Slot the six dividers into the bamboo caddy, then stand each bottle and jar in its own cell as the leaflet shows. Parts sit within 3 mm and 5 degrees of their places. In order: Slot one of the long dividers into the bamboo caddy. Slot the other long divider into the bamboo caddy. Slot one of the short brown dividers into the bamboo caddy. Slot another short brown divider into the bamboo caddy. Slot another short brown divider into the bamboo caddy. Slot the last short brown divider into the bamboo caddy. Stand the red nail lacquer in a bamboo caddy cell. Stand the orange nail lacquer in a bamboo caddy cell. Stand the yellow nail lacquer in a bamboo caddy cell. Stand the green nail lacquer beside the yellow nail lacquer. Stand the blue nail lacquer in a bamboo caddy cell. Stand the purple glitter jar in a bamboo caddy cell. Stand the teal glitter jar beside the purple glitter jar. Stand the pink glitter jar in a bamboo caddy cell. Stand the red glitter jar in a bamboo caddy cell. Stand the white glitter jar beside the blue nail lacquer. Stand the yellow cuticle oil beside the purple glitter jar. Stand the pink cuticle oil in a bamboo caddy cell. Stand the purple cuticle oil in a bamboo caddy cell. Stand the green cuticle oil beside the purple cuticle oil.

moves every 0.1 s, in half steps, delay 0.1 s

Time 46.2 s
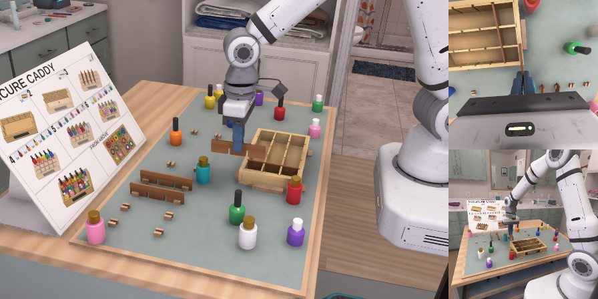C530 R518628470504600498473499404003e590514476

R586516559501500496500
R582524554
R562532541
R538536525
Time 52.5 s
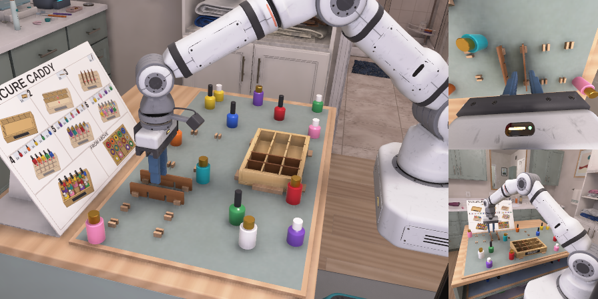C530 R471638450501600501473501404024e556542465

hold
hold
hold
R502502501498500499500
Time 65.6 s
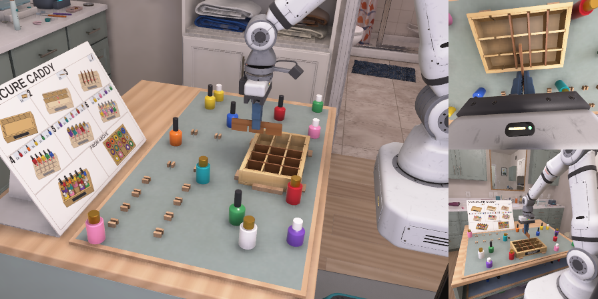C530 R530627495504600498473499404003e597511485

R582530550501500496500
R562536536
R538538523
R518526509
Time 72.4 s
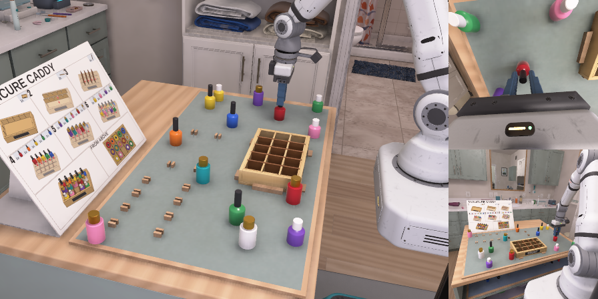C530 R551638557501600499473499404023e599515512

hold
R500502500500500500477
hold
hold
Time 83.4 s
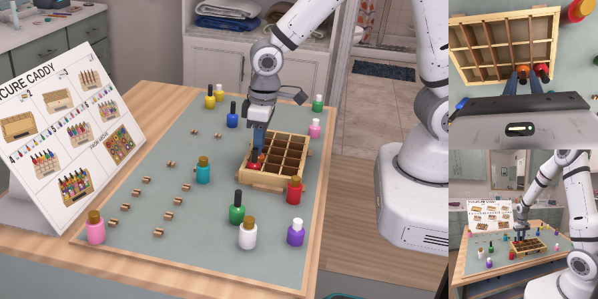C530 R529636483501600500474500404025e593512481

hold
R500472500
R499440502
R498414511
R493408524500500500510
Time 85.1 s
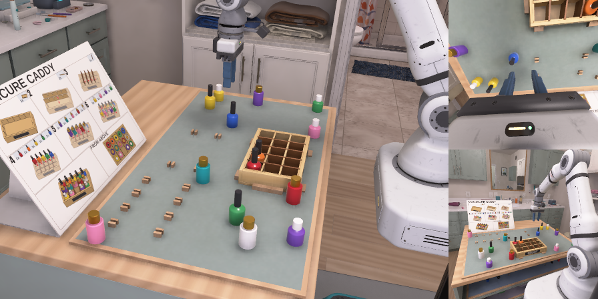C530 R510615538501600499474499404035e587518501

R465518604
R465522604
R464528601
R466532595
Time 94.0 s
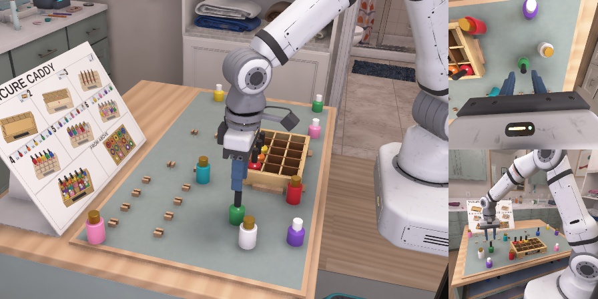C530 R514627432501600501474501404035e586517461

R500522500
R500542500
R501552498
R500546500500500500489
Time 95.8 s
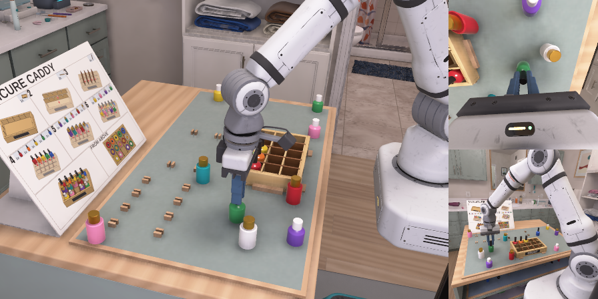C530 R514635432501600500474501404014e582521459

R505408518
R513428549
R524454580
R528474600
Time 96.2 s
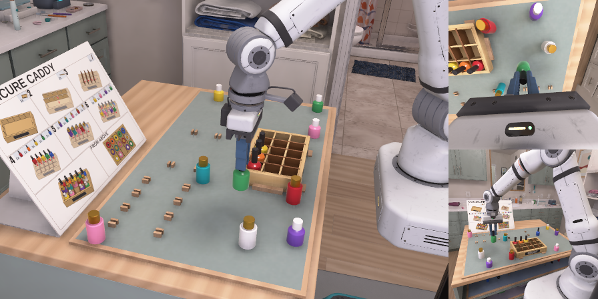C530 R516618439501600500474500404014e591514464

R528482603
R530486604
R530486604
R529486605
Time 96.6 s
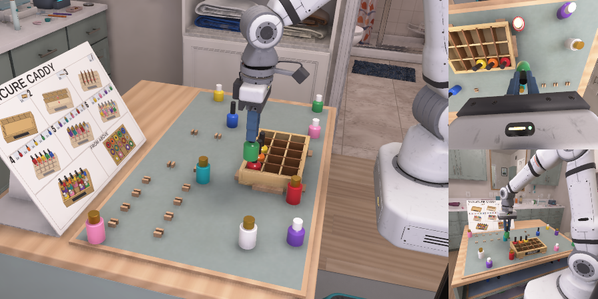C530 R522614460501600500474500404014e600510473

R527488604
R529488605
R530488604
R530490604
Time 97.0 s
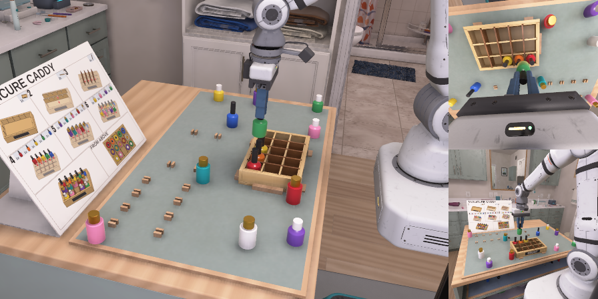C530 R529611482501600499474500404014e608507479

R526498601
R521528584
R515558558
R507570529
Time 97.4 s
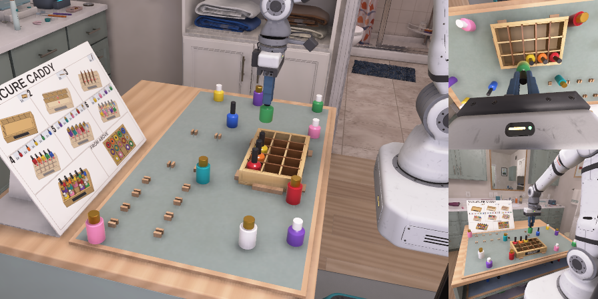C530 R534613500501600499473500404014e612506484

R502560511
R501534503
R500514500
hold
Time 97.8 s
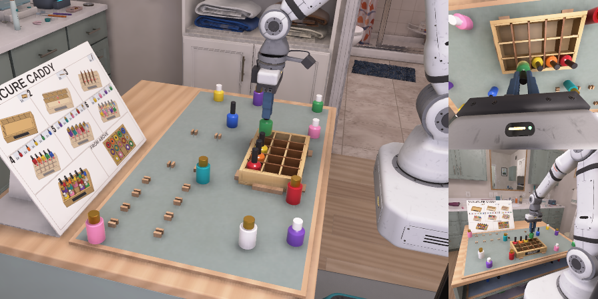C530 R534623503501600500474500404014e606508486

hold
R500524500
R500546500
R500556500
R498550499
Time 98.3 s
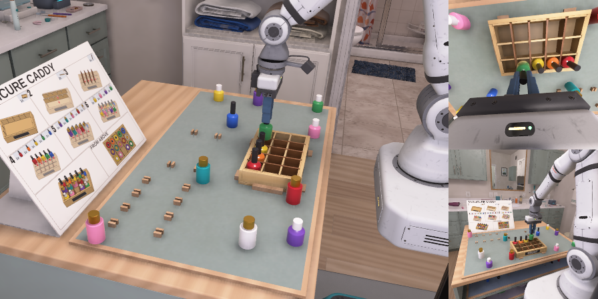C530 R535627503501600500474500404014e603509487

R500538500
R500528500
R502518501
R500512500499500502511
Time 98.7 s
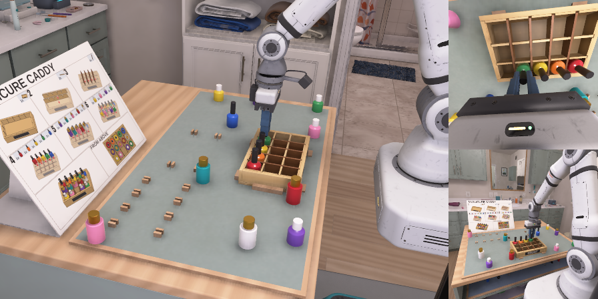C530 R534635503501600500474500404014e597511488

R500506500
R500504500500500500500
hold
hold
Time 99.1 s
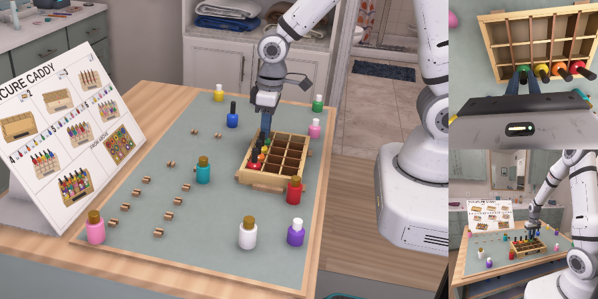C530 R535636503501600500474500404023e597511488

hold
hold
hold
R500476500
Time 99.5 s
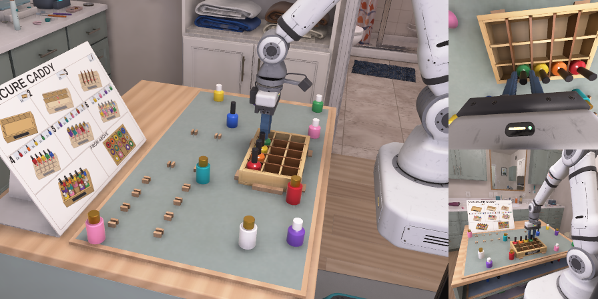C530 R535636503501600500474500404025e596511488

R500446500
R498420503
R494412513500500500510
R480424537
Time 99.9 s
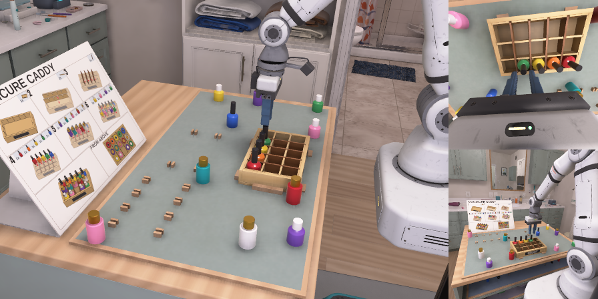C530 R534624503501600500474500404025e603509487

R469446561
R460478582
R456504588
R457524591
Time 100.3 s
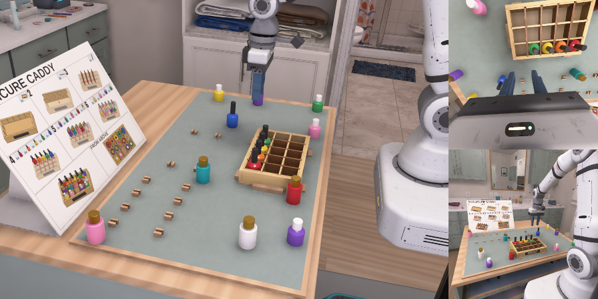C530 R528614516501600499474499404035e604509489

R456534588
R457538587
R460540582
R469542566
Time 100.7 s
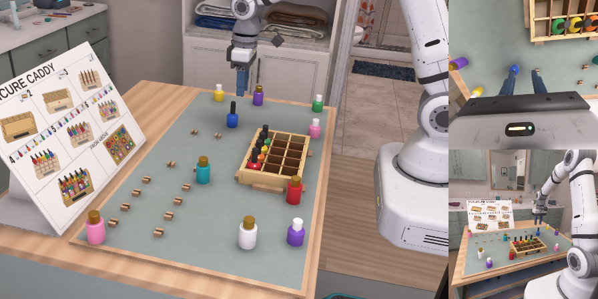C530 R519621534501600499474499404035e592515499

R479540546
R489526524
hold
hold
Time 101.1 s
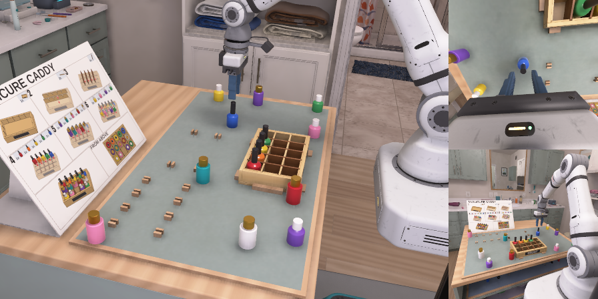C530 R515627543501600499474499404035e584520506

hold
R500522500
R501542498
R501550498
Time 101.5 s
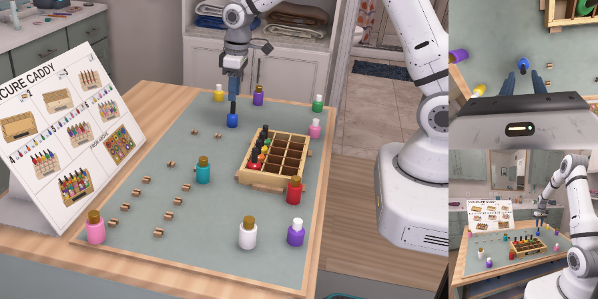C530 R515629543501600499474500404035e584521506

R500544500500500500488
R500534500
R500522500
R500512500
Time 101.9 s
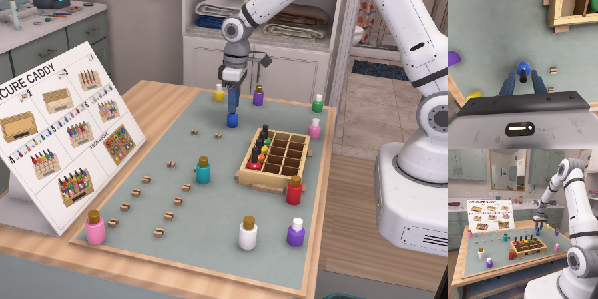C530 R515637543501600499474500404031e580524508

hold
hold
R500502500500500500477
hold
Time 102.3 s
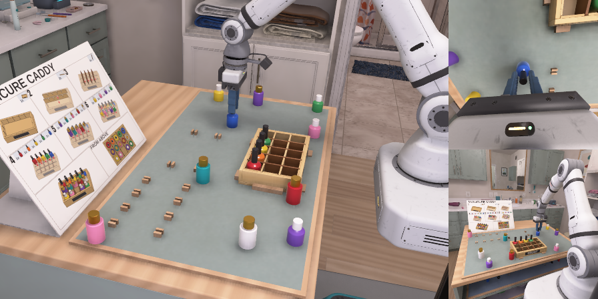C530 R515638543501600499474500404019e580524508

hold
hold
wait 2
R503470495
R509440489
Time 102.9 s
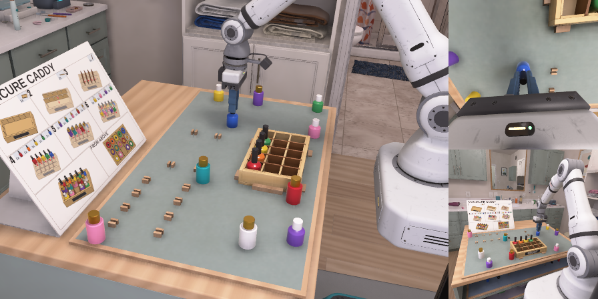C530 R515638543501600499474500404014e580524508

R525420469
R540424447
R552444429
R562470417
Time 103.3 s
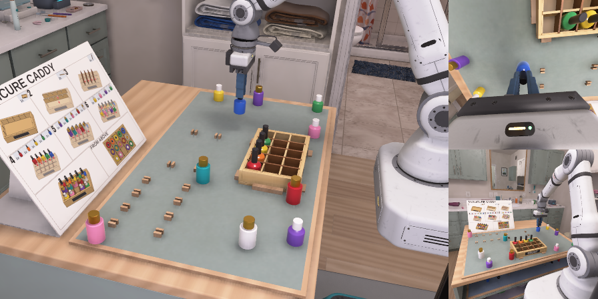C530 R520622535501600500474500404014e589516501

R568492411
R567502413
R554514430
R536522452
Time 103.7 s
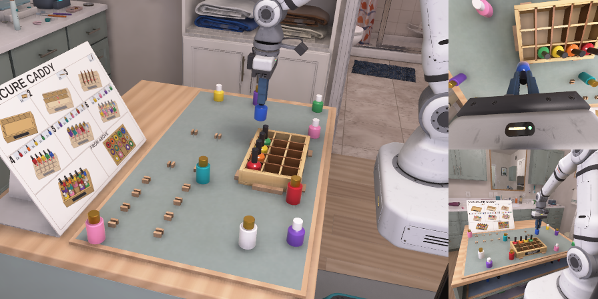C530 R534620517501600500474500404014e603509491

R518518476
R506508492
hold
hold
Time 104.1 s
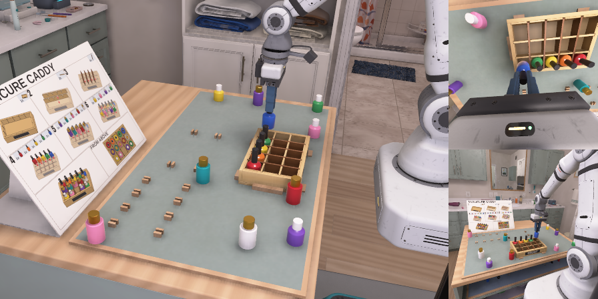C530 R537623513501600500474500404014e607508489

R499524502
R499546502
R500556500
R500550500
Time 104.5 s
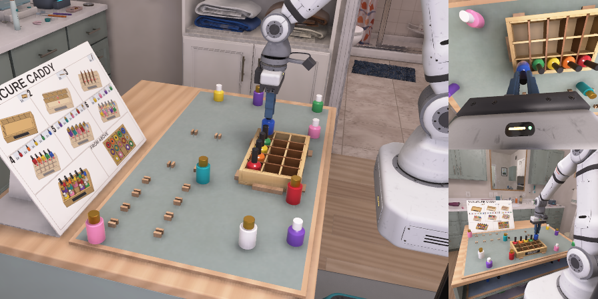C530 R537628513501600499474500404014e604509490

R500538500
R500528500
R500518500
R500512500500500500511
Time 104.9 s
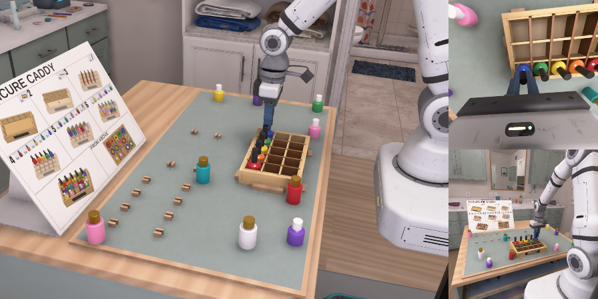C530 R537635513501600499474500404014e598511492

hold
R500504500
hold
hold
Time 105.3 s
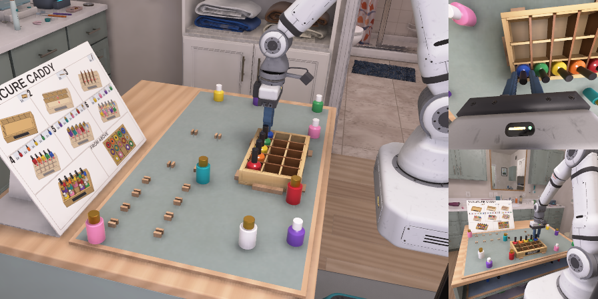C530 R537636513501600499474500404025e597511492

hold
R500472500
R500440500
R501412506
R502406516500500500517
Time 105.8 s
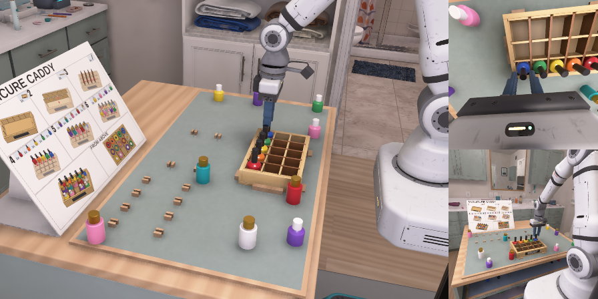C530 R537630513501600499474500404025e601509490

R498420547
R500444577
R500476598
R499500607
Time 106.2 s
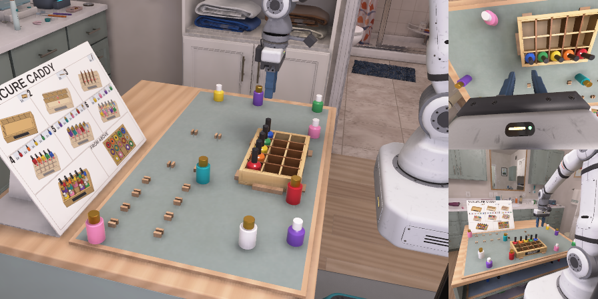C530 R537614521501600499474500404039e609507490

R498518609
R498526609
R499530607
R499532607
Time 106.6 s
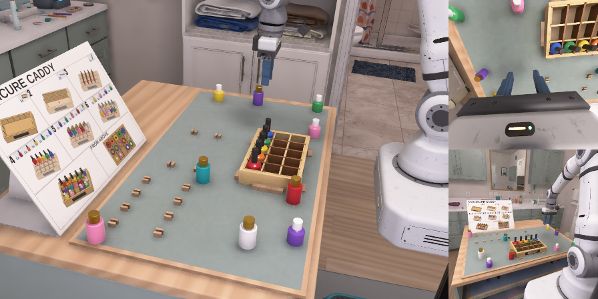C530 R537615543501600499474499404042e603510499

R499536607
R499538607
R500540605
R500540601
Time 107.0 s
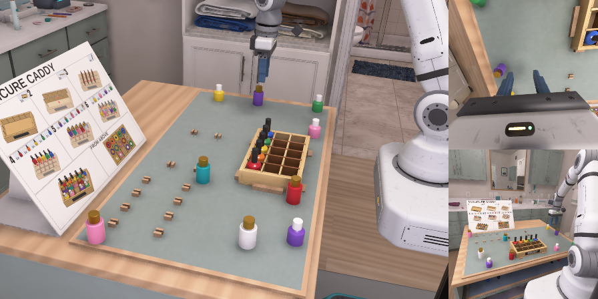C530 R537621565501600498474499404042e596517512

R499542581
R499538559
R499526531
hold
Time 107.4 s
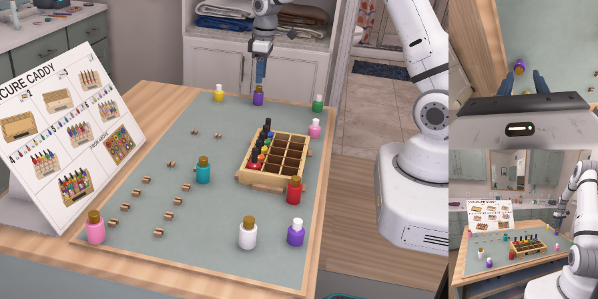C530 R537629582501600498474499404042e591524524

hold
hold
R500502500
R500504500
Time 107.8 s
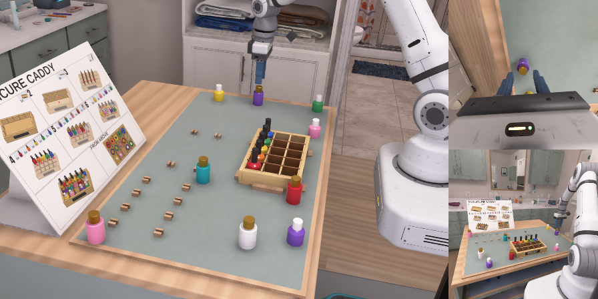C530 R537630584501600499474499404042e591525525

R500516500
R500530500
R500536500
R500534500502500501488
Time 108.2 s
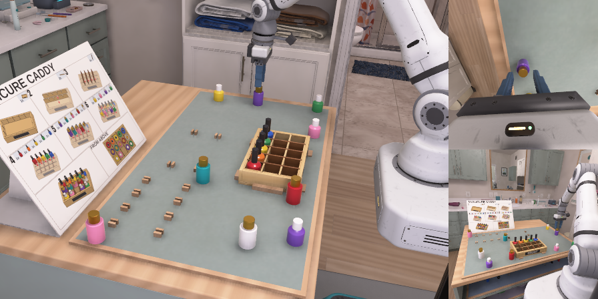C530 R537634584501600499474499404042e590526526

R500526500
R500518500
hold
hold
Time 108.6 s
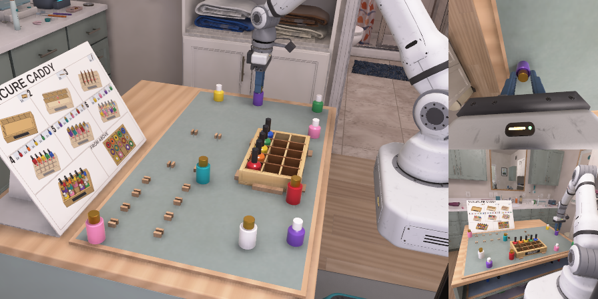C530 R537639584500600500474500404030e589528527

R500502500500500500470
hold
hold
hold
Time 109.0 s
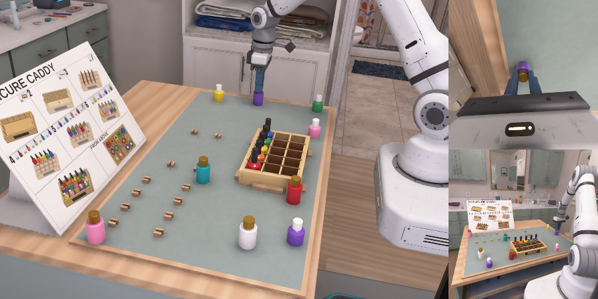C530 R537639584501600500474500404020e589528527

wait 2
R501472496
R501440488
R501418462
R501420436
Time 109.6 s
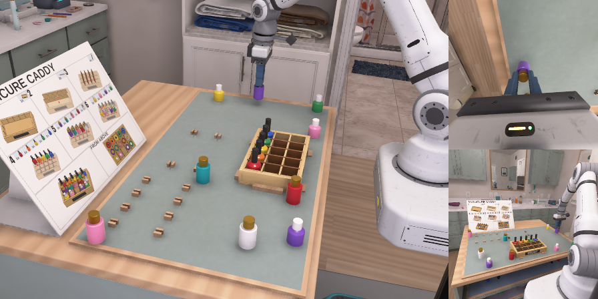C530 R537630582500600500474500404020e591525525

R500436413
R500452399
R501470390498500499500
R500480387
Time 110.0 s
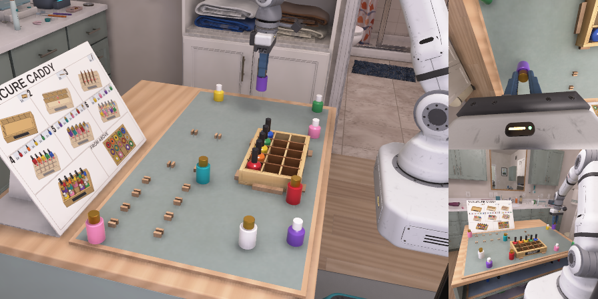C530 R537618564500600500474500404020e597516512

R500486387
R498490386
R500492385
R500492385
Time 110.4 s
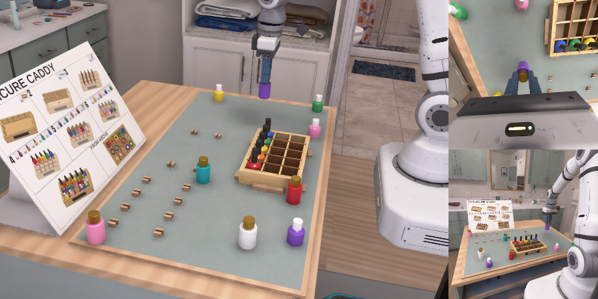C530 R536614540501600500474501404020e604510499

R500492385
R500492385
R500492385
R500492385
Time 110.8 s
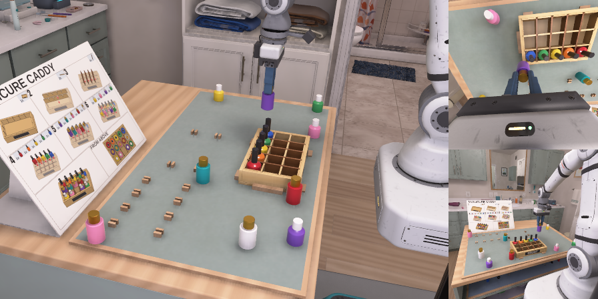C530 R536612517501600501474501404020e610507489

R500494385
R500496385
R500502385
R498510386
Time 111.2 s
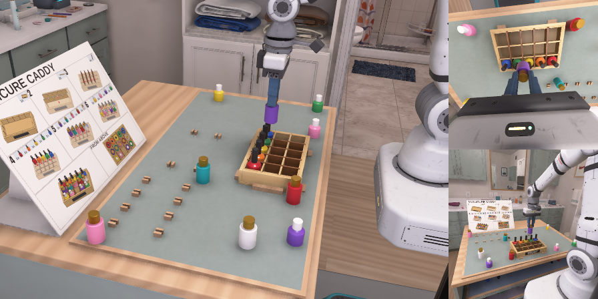C530 R536610493501600501474501404020e615505482

R498530394497500501500
R499548403
R498558434
R499556466
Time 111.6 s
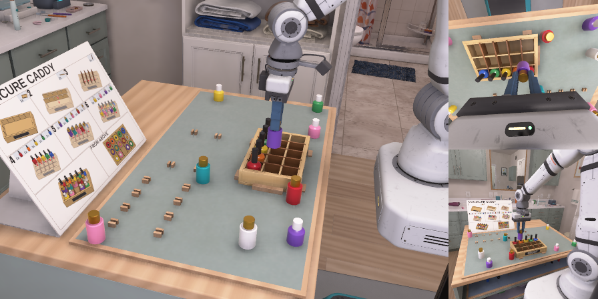C530 R536617472501600501474501404020e613506478

R499536487
R501516496
hold
hold
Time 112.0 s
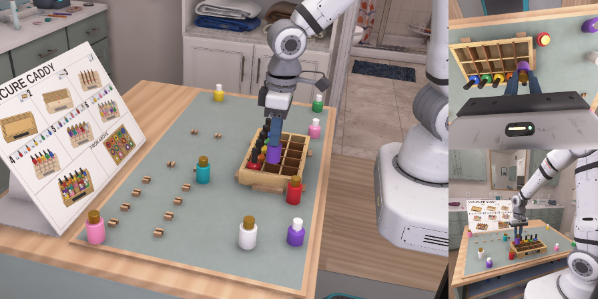C530 R536623469501600500473500404020e608507477

R499524502
R500546500
R500556500
R500550500
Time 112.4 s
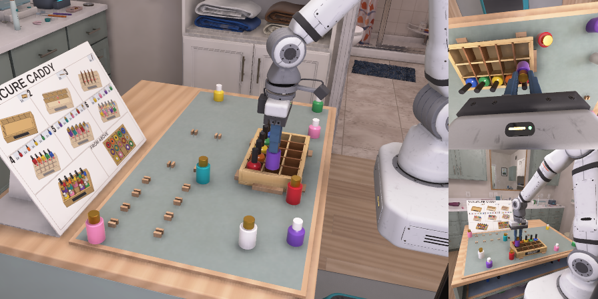C530 R536629469501600500473500404020e605508477

R500540500
R500528500
R500518500
R502510501500500500511
